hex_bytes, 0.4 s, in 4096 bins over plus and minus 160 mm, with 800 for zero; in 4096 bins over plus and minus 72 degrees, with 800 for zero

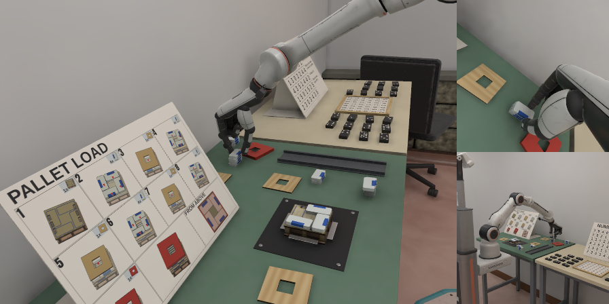R -15 437 969, 0 100 1, -92 -1 38, 11, tips 21 40 177, 22 84 180, 9 62 106, -14 57 93, -30 56 84. Base. Camera 483, -4 42 91, 100 9 0

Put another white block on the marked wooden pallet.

8197DE71D805804824FFF80985E7E08077A47D68018027AE8018007B88088067C0800800800
